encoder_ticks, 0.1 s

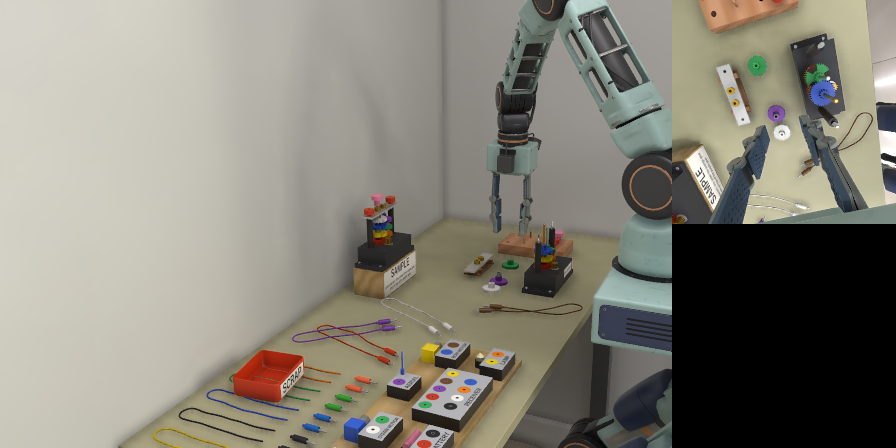R joints 16 30 -30 110 21 45 33, 382 -299 805, 1 0 -100, -100 2 -1, 46. Torso joints 236. Base. Camera -141 1310 1358, 49 -82 -31, -86 -50 -5
2234,2390,1706,3297,2290,2560,2420,46,236,0,0,2048

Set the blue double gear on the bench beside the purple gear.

2230,2326,1673,3296,2246,2622,2425,46,236,0,0,2048
